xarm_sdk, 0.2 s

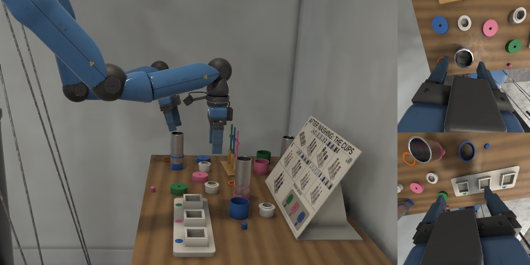R 596 -21 223, 0 0 -100, 0 -100 0, 94. L 472 363 180, 29 -7 -96, -26 -97 0, 69. Base. Camera 474 -1197 586, 6 96 -27, 100 -5 3
right.set_servo_cartesian([596.3, -20.5, 223.0, 180.0, 0.0, 0.0])
right.set_gripper_position(850)
left.set_servo_cartesian([472.0, 363.0, 180.3, -180.0, -17.2, -14.8])
left.set_gripper_position(624)
base.move(0.0, 0.0, 0.0)

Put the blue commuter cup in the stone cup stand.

left.set_servo_cartesian([477.1, 360.7, 160.0, -180.0, -17.2, -14.8])
